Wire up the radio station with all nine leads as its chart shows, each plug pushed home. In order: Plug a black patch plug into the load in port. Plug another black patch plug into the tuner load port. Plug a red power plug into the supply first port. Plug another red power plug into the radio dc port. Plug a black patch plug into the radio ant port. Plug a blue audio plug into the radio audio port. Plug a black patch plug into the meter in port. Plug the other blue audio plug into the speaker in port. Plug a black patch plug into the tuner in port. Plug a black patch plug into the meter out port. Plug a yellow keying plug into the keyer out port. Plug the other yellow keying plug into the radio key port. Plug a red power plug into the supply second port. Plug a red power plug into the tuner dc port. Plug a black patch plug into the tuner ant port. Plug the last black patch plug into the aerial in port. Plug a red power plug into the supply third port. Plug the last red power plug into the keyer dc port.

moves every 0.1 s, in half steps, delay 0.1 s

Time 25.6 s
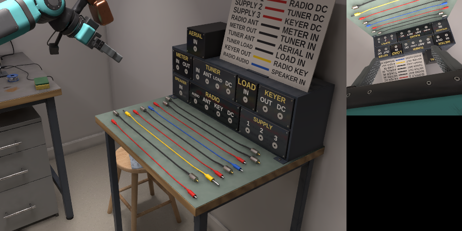C527 R455583513562568538447500585100

R605564510501536498460
R615568509500540500472
R619572510500540500500
R619572509499542497500
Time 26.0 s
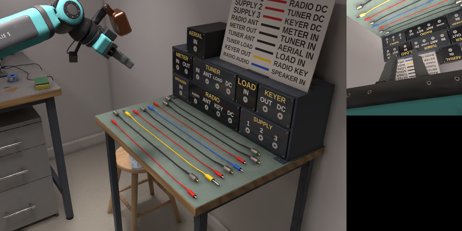C527 R469592515568568527463500593032

R619574509499542497500
R620574509499542498500
R619574510500542498500
R620574510500542498500
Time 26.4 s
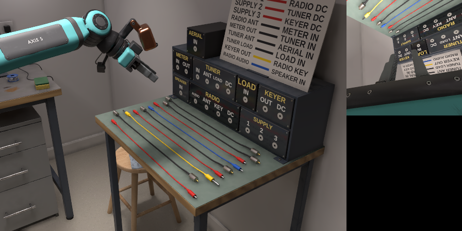C527 R488603517572568512484500599032

R618572511500542498500
R618572510500542498500
R618574509500542498500
R617574511500542498500
